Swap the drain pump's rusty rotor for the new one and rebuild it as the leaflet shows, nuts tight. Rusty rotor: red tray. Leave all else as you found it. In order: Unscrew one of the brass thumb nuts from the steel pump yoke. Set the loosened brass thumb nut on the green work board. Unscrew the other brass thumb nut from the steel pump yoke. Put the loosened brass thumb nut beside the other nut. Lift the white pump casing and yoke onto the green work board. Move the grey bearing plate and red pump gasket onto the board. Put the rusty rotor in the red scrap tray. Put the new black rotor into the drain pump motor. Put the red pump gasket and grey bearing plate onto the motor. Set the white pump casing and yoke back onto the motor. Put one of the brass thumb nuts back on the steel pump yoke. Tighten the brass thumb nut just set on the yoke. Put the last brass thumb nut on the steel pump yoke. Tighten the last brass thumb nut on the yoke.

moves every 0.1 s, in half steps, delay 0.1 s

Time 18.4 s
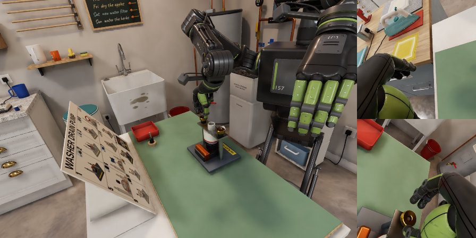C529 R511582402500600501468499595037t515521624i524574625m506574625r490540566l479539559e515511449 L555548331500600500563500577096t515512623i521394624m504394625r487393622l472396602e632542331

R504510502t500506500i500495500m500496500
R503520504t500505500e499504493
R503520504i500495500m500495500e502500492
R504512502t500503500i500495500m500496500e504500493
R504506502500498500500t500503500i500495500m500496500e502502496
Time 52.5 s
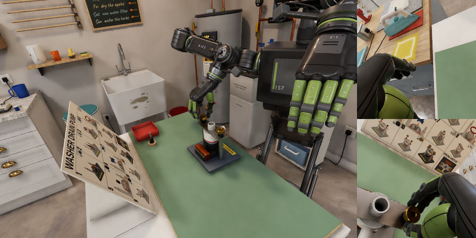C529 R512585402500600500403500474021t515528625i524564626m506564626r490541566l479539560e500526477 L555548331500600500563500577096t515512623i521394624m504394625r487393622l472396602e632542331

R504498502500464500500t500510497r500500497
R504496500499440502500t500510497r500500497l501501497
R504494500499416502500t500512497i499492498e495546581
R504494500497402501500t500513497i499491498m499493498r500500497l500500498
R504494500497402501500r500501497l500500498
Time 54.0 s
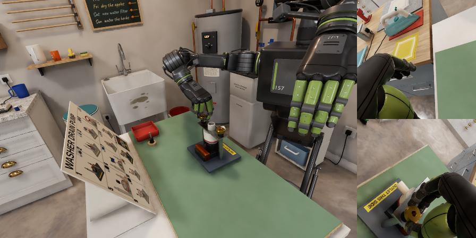C529 R512586402500600500584500446018t514531624i524565626m505563626r490543556l478542551e494549483 L555548331500600500563500577096t515512623i521394624m504394625r487393622l472396602e632542331

R503498506502380501500e500482391
R503498506501380503500
R502498508501388503500
R501498507504400502500e517474423
R499498506504408502500t504514496i499493498e528430440
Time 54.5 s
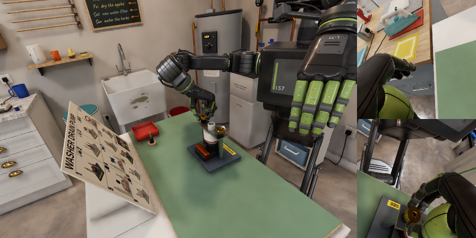C529 R512585402500600499592500539018t513529624i524563626m505562626r490543556l478542551e495547463 L556548331500600500563500577096t515512623i521394624m504394625r487393622l472396602e632542331

R499500506501402503500e540400447
R499500506501394503500e547406450
R499496506503422504500e536438467
R497492505
R495494504502492501500m501496498
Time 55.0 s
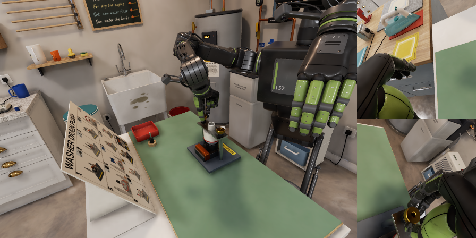C529 R513585402500600500533500595018t515529625i524563626m505560625r490543556l478542551e504527450 L556548331500600500563500577096t515512623i521394624m504394625r487393622l472396602e632542331

hold
R497494505
hold
R501498503500500500500
hold
hold
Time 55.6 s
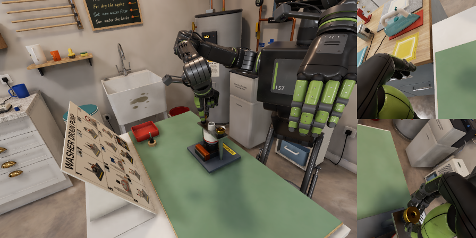C529 R513585402501600500529500596018t515529624i524563626m507561625r490543556l478542551e504527450 L556548331500600500563500577096t515512623i521394624m504394625r487393622l472396602e632542331

hold
R502498501500500500500
hold
R501498503
hold
hold
R502498501
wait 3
R500496504500504500500t501509497i499495498m500496498
R496494507501514503500t500502500i500499500m500499500
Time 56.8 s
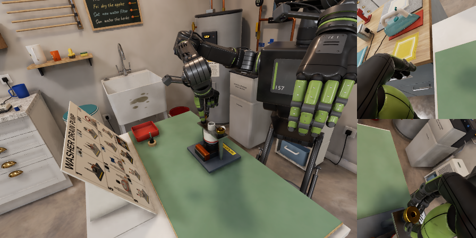C529 R513585402501600500529500596018t515529624i524563626m507561625r490543556l478542551e504527449 L555548331500600500563500577096t515512623i521394624m504394625r487393622l472396602e632542331

R496494507501534503500t500499500i500502500m500502500
R497496505500558500500t501497500i500504500m500504500e493502517
R498500504498586499500t502496500i500507500m500507500r500500501l500500501
R499500502498608499500m500507500r500500503l500499504e484504551
R499500502499616497500t501499500i499503500m500504500r500499503l500499503e476522571
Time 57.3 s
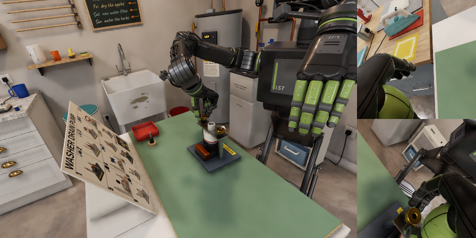C529 R512585402499600500573500569029t515524625i524568626m507567626r490542557l478542552e502528454 L555548331500600500563500577096t515512623i521394624m504394625r487393622l472396602e632542331

R501498503499618497500r500498507l501498505e471540589
R503498504499620497500t500501500l500500503e473548601
R502494501499620497500r500500504l500500503
R502494501499618497500r500500502l500500502
R504496500499616497500i500499500r500500502e511508601
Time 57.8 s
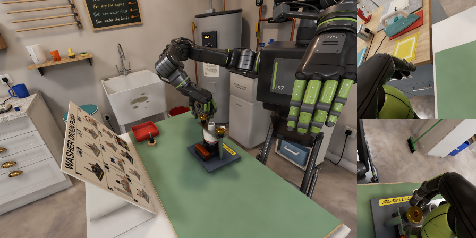C529 R511585403499600501594501467031t515524625i523570626m507570625r490541564l478540558e497535478 L555547331500600500563500577096t515512623i521394624m504394625r487393622l472396602e632542331

R504496500496610498500
R504494500496602498500l501500501
R504496500498594499500e519494553
R505496498498584499500l501499501
R507496499499578497500
